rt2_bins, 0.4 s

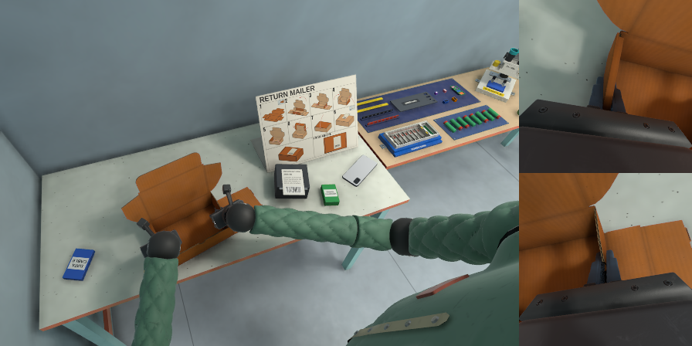R 730 20 28, 67 1 -75, 3 -100 1, 6. L 730 246 23, 55 1 -83, 1 -100 -1, 9. Base. Camera 174 268 1007, 50 -37 -78, -55 -83 4

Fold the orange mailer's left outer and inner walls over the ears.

0 128 128 128 128 128 128 186 128 128 129 128 128 128 255 128 128 128
